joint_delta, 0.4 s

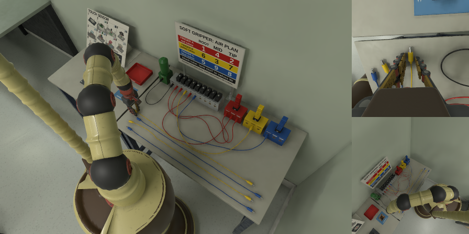R joints -64 52 33 74 0 20 -44, 293 537 861, 0 0 -100, 95 31 0, 27. Torso joints 467. Base. Camera 109 -364 2135, 24 47 -85, 81 -57 -9

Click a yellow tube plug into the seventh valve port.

R500502500498501501499473
